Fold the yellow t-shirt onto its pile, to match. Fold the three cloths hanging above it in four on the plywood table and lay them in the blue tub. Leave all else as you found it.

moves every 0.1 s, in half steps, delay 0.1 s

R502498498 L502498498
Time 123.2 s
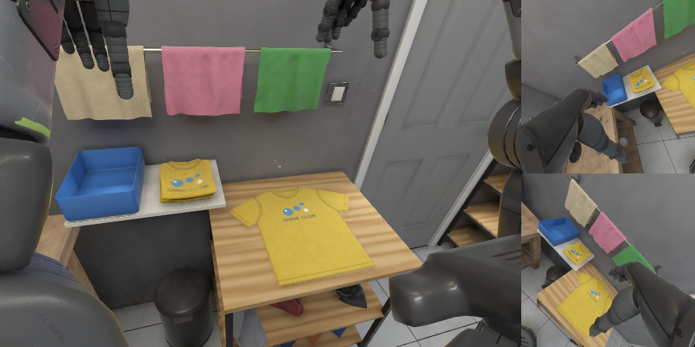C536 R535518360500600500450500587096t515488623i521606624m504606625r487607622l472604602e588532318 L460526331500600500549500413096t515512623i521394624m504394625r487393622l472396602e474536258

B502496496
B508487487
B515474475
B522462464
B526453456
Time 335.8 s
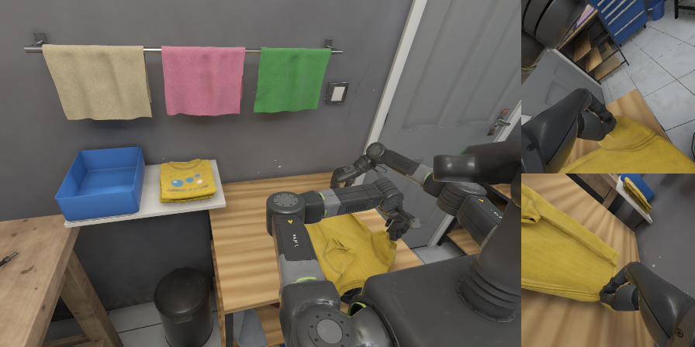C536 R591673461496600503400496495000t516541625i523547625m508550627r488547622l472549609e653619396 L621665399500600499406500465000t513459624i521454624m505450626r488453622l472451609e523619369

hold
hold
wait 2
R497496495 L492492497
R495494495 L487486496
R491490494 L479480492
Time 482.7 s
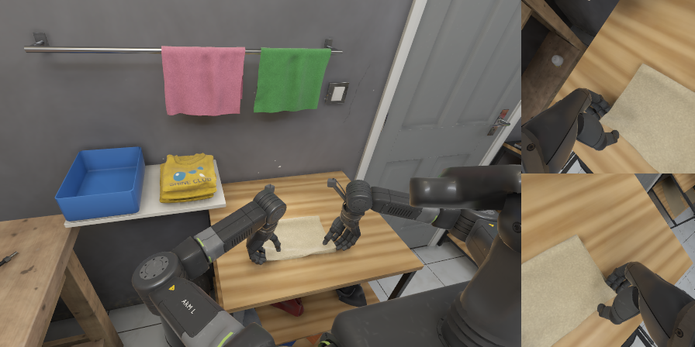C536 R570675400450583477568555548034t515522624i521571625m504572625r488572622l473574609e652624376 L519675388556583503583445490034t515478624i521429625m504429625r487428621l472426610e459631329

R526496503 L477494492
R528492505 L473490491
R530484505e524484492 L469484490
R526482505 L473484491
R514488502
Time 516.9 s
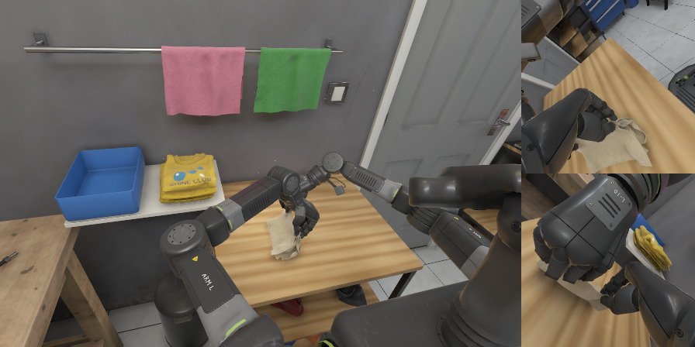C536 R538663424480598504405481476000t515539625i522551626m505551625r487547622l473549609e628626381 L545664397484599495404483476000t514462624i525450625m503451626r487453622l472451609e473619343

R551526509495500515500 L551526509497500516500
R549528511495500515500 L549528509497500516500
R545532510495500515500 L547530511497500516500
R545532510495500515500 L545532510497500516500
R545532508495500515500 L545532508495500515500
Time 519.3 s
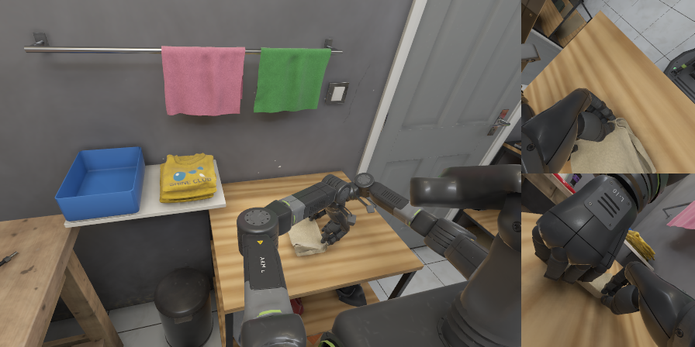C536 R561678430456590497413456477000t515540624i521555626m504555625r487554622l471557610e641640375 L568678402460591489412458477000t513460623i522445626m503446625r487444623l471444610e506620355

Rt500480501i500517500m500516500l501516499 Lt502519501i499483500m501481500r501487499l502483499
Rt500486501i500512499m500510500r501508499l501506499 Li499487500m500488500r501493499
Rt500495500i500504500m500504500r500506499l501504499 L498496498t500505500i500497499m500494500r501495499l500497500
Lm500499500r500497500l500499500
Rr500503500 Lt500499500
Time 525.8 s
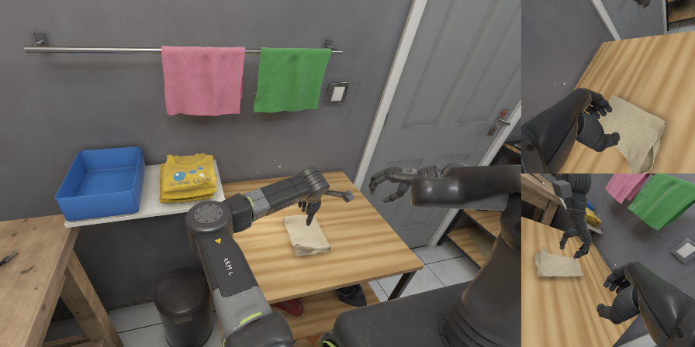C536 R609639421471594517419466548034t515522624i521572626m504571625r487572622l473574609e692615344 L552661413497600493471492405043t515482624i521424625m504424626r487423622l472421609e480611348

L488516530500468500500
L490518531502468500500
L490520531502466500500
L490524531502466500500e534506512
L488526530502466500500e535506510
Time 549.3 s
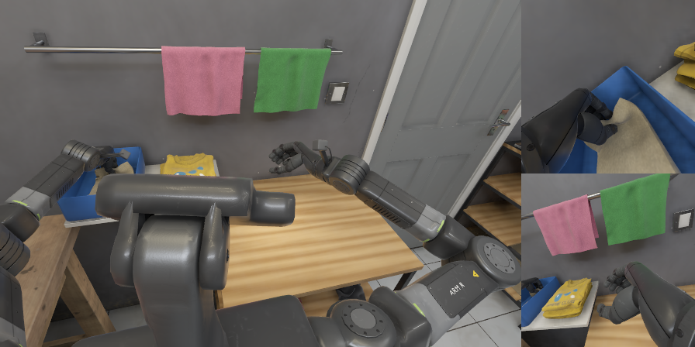C536 R517605407419556521506473596034t515522624i521571626m504571625r487572622l473574609e615609330 L380643441493596528523529407000t517467624i522450626m502453626r487453622l472451609e383610327

hold
L498496500
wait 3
L498502498t502469487l500499500
L498508498t501478492i498507497m502501498r500493501l499495501
Lt499498498i499489500m501486500r499481502l498483501
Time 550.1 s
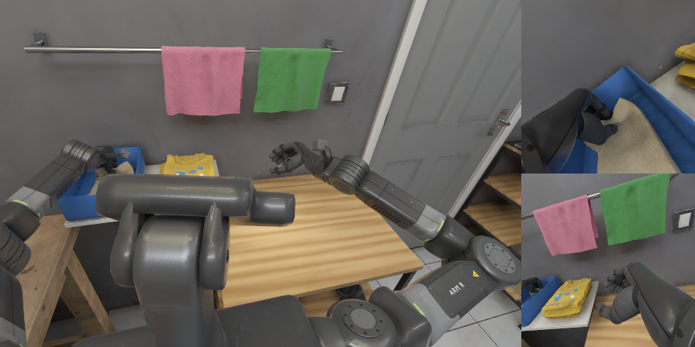C536 R517605407419556520506473596034t515522624i521571626m504571625r487572622l473574609e615609330 L380643442493596528523529407000t517467624i522450626m502453626r487453622l472451609e383610327

L500502498t499513500i500482500m501480500r499473502l500477500
Lt499518501i500480500m501478500r501483499
L500496500t499516501i500483499m501485499l501491499
L498494500502500500500t499506500i499492499m501492499r501496498l501493499
L498490502504500501500t500501500i500497500
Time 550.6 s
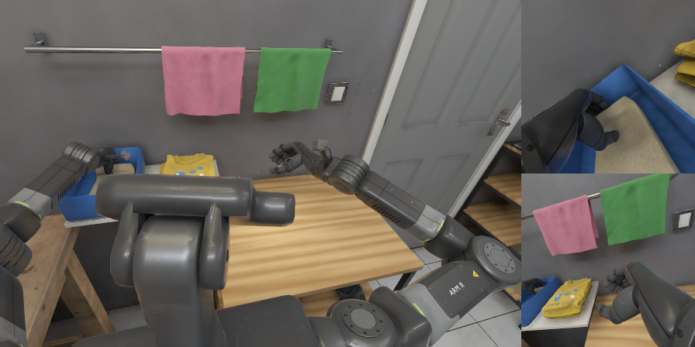C536 R517605407419556520506473596034t515522624i521571626m504571625r487572622l473574609e615609330 L380644442493596528523529407039t515481624i521427625m504427625r488429622l472428610e383611327

L498488502506500501500
L498484502506500501500
L498480500504500501500
L498474498504500501500
L499468496506500501500
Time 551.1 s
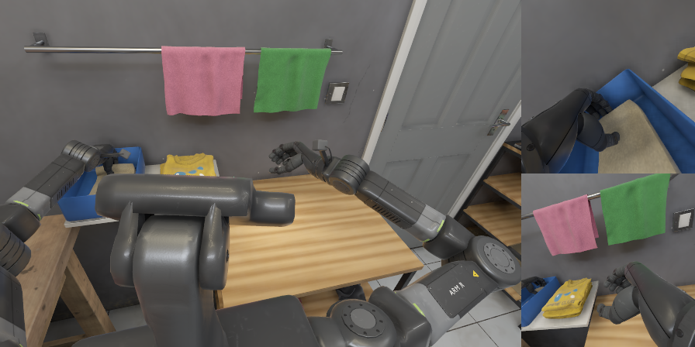C536 R517605407419556520506473596034t515522624i521571626m504571625r487572622l473574609e615609330 L380640443492594532523533409041t515481625i521425626m504425625r488425622l472423609e383610327

L499462494506500503500
L501456492504500503500
L502448486504500501500e488474490
L504440478506500501500
L505442472
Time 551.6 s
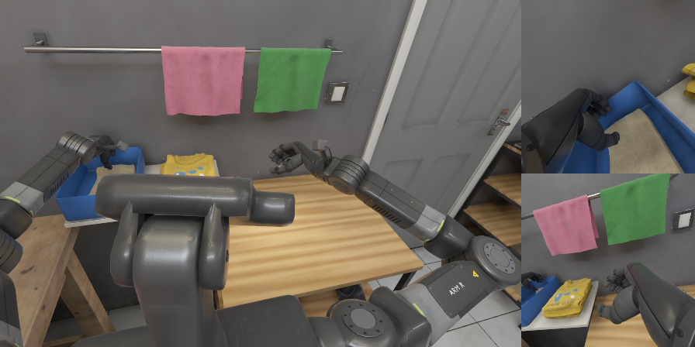C536 R517605407419556520506473596034t515522624i521571626m504571625r487572622l473574609e615609330 L380629441491593536523538410041t515481625i521425626m504425625r488425622l472423609e379605324

L504462480502500500500
hold
hold
hold
R497496504t500498500i500502500m500502500r500502500l500502500 L504486491503500492500
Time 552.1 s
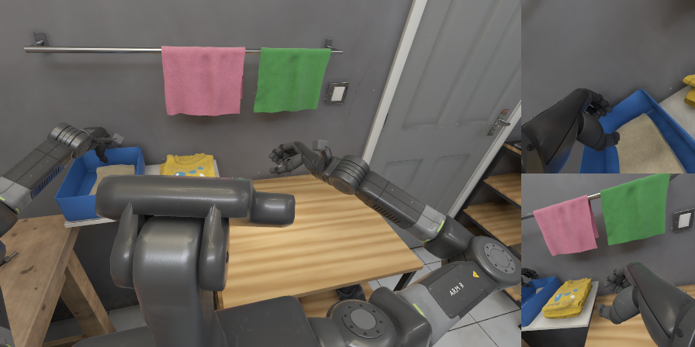C536 R517605407419556521506473596034t515522624i521571626m504571625r487572622l473574609e615609330 L381623439490592538522539411041t515481625i521425626m504425625r488425622l472423609e378603322

R496494509500502502500t500497500i500503500m500503500r500503500l500503500 L508474479504500487500
R493490515501502504500 L512462470506500479500
R492490521501502506500 L519456465507502473500
R491488527499504506500 L523454463507500471500
R489488528499504506500 L524454466507500471500
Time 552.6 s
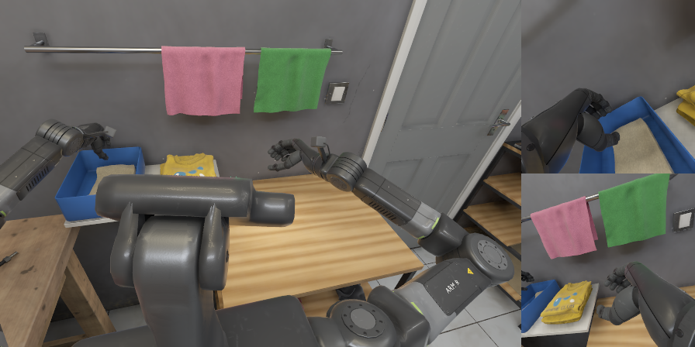C536 R516603411418553521507473596040t515519624i521574626m504574625r487575622l473577609e614610333 L384617434503591542528539412041t515481625i521425626m504425625r488425622l472423609e373603317

R488486530501506508500 L526456468509500471500
R488486530501506508500 L528460470509498471500
R488484530501506508500 L529464475509498471500e487500483
R490482533500506510500 L533466477509498471500e489500484
R490482533500506510500 L534468480509496471500e490504486
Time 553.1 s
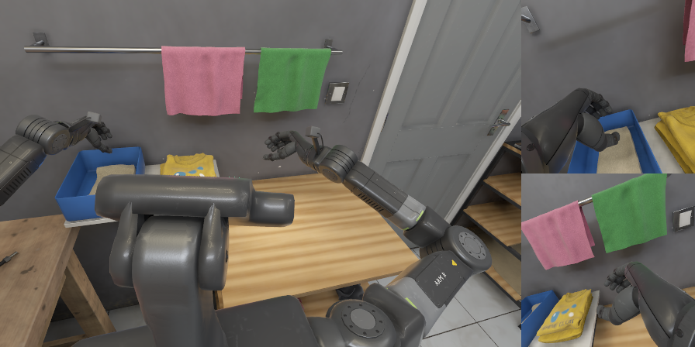C536 R512600420416547525514474596040t515519624i521574626m504574625r487575622l473577609e608613341 L393605426527582550540537416041t515481625i521425626m504425625r488425622l472423609e368604310

R488482534500508510500 L538470480511496472500e492508488
R486480534500508512500 L540472483511494472500
R486478534500508512500 L543472485511494472500
R485480536500508512500 L547474488511494472500
R485480538500510512500 L548476490511494474500
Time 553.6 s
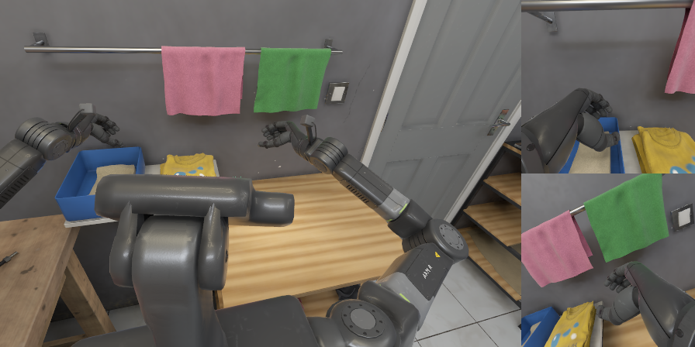C536 R509595430413539530523477595040t515519624i521574626m504574625r487575622l473577609e601615348 L404597422544568559553533422041t515481625i521425626m504425625r488425622l472423609e366606309

R483480538500510512500 L548476494511492474500
R483480538500508512500 L547476498513492474500
R481480539502508511500e464504530 L546478506513492472500
R476482540502508511500e460502531 L546478514513492472500
R472482542500508510500 L546478527515492472500
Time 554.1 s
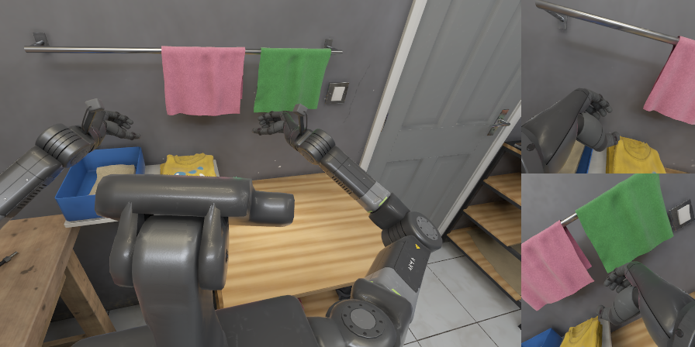C536 R505591440412531536531479593040t515519624i521574626m504574625r487575622l473577609e594616354 L416591423553551568565528429041t515481625i521425626m504425625r488425622l472423609e369610312

R468482543500508510500 L546478537515492474500e539518544
R464484544500508510500 L544480549515490474500e550520552
R462484542500508510500 L543480555517490475500e557520553
R469486535501506508500 L536484547514492478500
R475488524501506506500 L526488533511494484500
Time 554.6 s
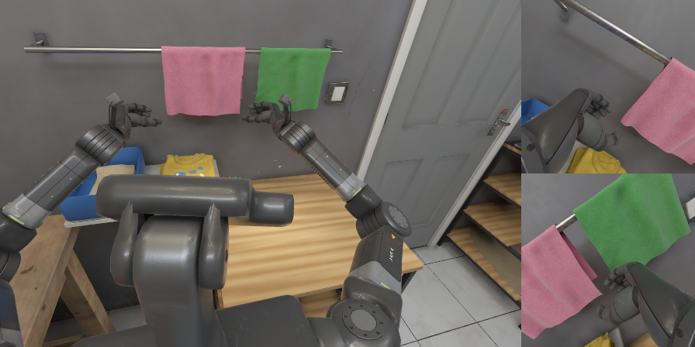C536 R496587452412523542539483591040t515519624i521574626m504574625r487575622l473577609e581618363 L428586434557528577576520438041t515481625i521425626m504425625r488425622l472423609e380615324

R486494510 L513492517506496491500
hold
hold
hold
R497500506 L499500506
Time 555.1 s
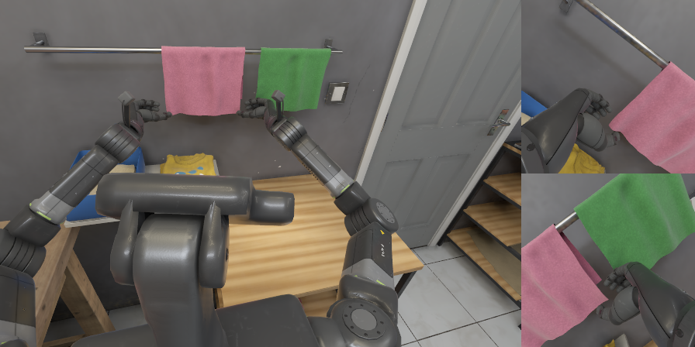C536 R493586456413520544541483590040t515519624i521574626m504574625r487575622l473577609e576618365 L431584439556520580579517441041t515481625i521425626m504425625r488425622l472423609e386617328

R492502513 L499502514
R482506519 L504506523
R476508522 L509506530
R467506516 L519504530
R464502506 L524502523
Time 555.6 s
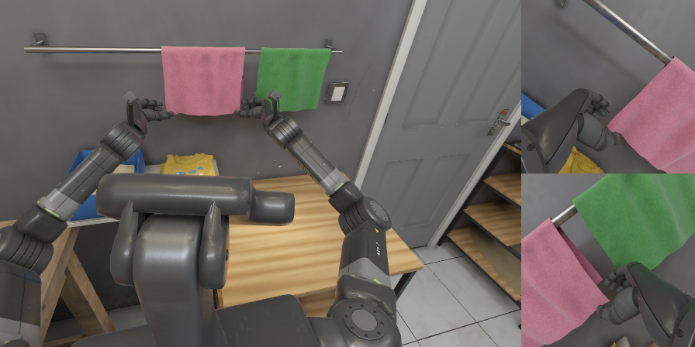C536 R489587461413520544541483590040t515519624i521574626m504574625r487575622l473577609e570618368 L433586446556520580579517440041t515481625i521425626m504425625r488425622l472423609e391617332

R468500498 L524500513
R476498496 L519498506
R487498496
hold
L498498498
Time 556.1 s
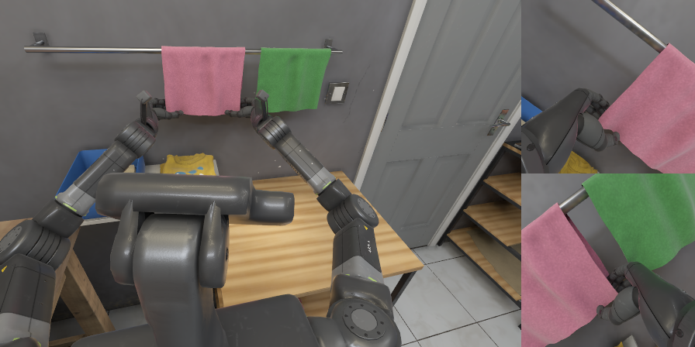C536 R483588461413520544541483589040t515519624i521574626m504574625r487575622l473577609e566619369 L437586449556520580579517441041t515481625i521425626m504425625r488425622l472423609e395617334

hold
hold
Rt500505500i500494500m500495500r500496500l500495500 Lt500494500i500505500m500504501r500504500l500505500
Rt500506500r500495500 Li500506500r500505500
Ri500493500m500495500r500495500l500495500 Lt500494500i500506500m500505500r500505500l500505500
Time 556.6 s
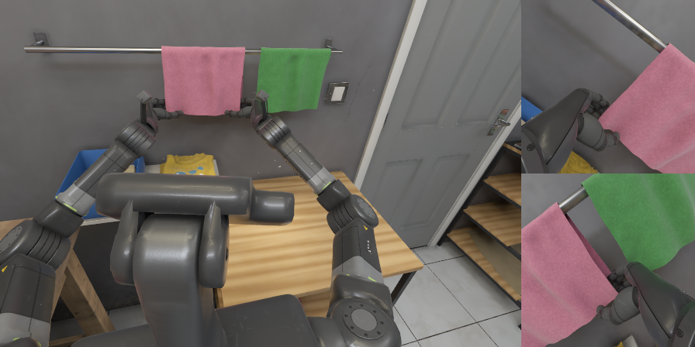C536 R483588461413520544541483589035t515521624i521572626m504572626r487573622l473574609e566619369 L437586449556520580579517441036t515478625i521428626m504427625r488427622l472426609e395617334

Rt500504500i500493500m500494500r500495500l500495500 Lt500495500i500506500m500506500r500505500l500505500
Rt500504500i500493500m500495500r500495500l500495500 Lt500495500i500506500m500506500r500505500l500505500
Rt500504500i500493500m500494500r500495500l500495500 Lt500495500i500506500m500505500r500505500l500505500
Rt500504500i500493500m500494500r500495500l500495500 Lt500495500i500506500m500506500r500505500l500505500
Rt500504500i500493500m500494500r500495500l500495500 Lt500496500i500506500m500506500r500505500l500505500
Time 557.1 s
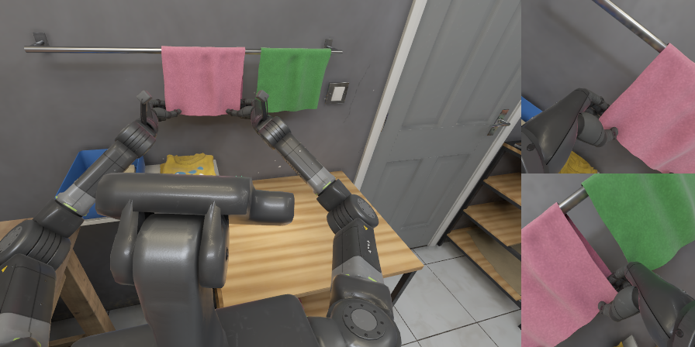C536 R483588461413520544541483589019t515528624i521561626m504564626r487565622l473567609e566619369 L437586449556520580579517441019t515470625i521437626m504435626r488435622l472433609e395617334

Rt500504500i500493500m500494500r500495500l500495500 Lt500495500i500506500m500505500r500505500l500505500
Rt500505500i500493499m500494500r500495500l500495500 Lt500495500i500507500m500506500r500505500l500505500
Rt500505500m500494500r500495500l500495500 Lt500495500i500507500m500506500r500505500l500505500
Rt500505500m500494499r500495500l500495500 Lt500495500i500507500m500506500r500505500l501505500
Rt500505500i500495499m500494499r500495500l500495500 Lt499495499i500507498m500506499r500505500l501505500
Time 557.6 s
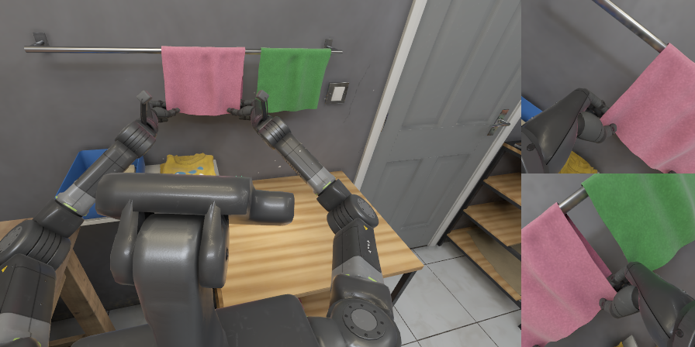C536 R483588461413520544541483589003t515535624i521551625m504554626r487557622l472559609e566619369 L437586449556520580579517441002t516463625i521447626m504445626r488443622l472441609e395617334

Rt500505500m500495500r500495500l500495500 Lt499495499i500506498m500506499r500505500l500505500
Rt500506500m500495500r500495500l500495500 Lt500496500i499503499m500505500r500505500l500505500
Rt500508499r500494500l500495500 Lt501495499i499504499m500501500r500506500l500506500
Rt500509499m500499499r500495500l500496500 Lt503482494i499509496m500503498r500505500
Rt501518494i498490496m500496498 Lt504472488i498515493m500506496
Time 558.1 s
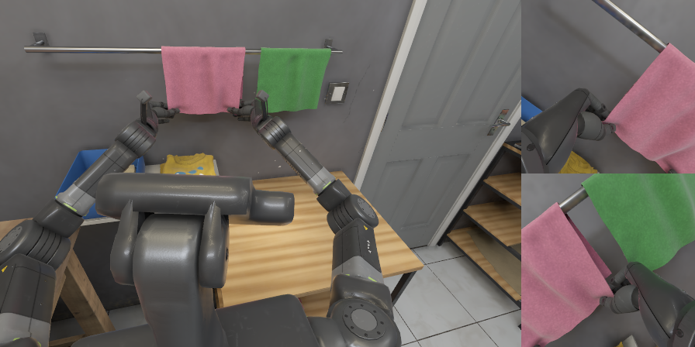C536 R483588461413520544541483589000t515537626i522550626m504548626r487550622l472552609e566619369 L437586449556520580579517441000t513464626i521451625m504451626r487450622l472448609e395617334

Rt502528487i498484493m501493496 Lt505467484i497519491m500508495
Rt503533483i497480491m501491495
Li496518492
Lt505471486
Rt504531485 Lm502506497
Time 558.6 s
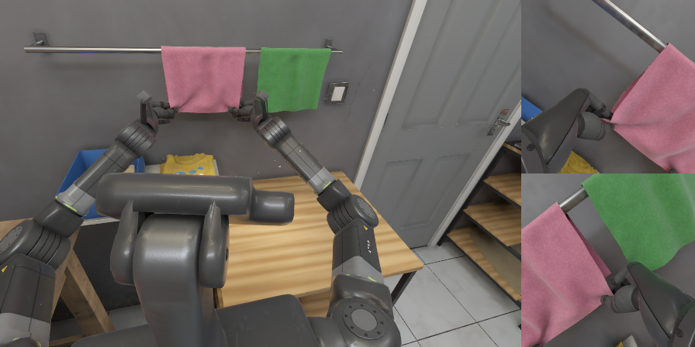C536 R483588461413520544541483590000t515541624i522550626m503546624r487547622l472549609e566619369 L437586449556520580579517441000t513459624i522451625m503452624r487453622l472451609e395617334

hold
hold
hold
R503492484498500500500 L503494484498498500500e492494497
R508488469496500499500e521492496 L505492470496498499500
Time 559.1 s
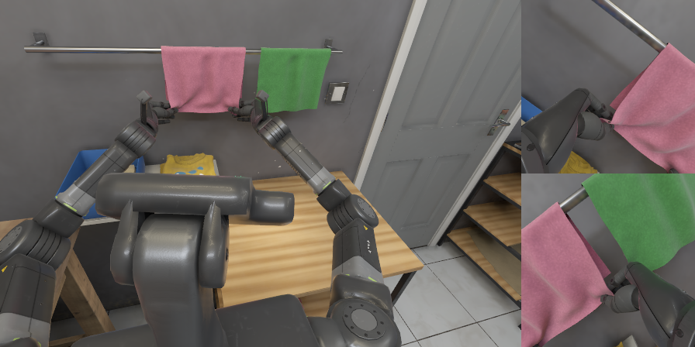C536 R483588461413520544541483590000t515541625i523550626m503546624r487547622l472549609e566619369 L437586449556520580579517441000t513458624i521451625m504451625r487453622l472451609e395617334

R513480450494500499500e532488492 L509484453494500497500
R517474438492500499500 L513480441492500497500
R516470434492500497500 L514476435492500499500
R516470436492500497500 L514476435492500501500
R515466438492498497500 L513472439490502500500e481478491
